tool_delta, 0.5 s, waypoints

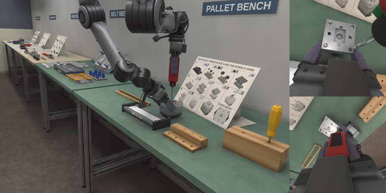R 134 170 983, 0 100 0, -12 0 -99, 46. L 113 343 1006, 57 71 42, 59 1 -81, 80. Base. Camera 408, 1 29 96, 100 -4 0

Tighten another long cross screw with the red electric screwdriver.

R501503510500500500490 L500500500500500500490
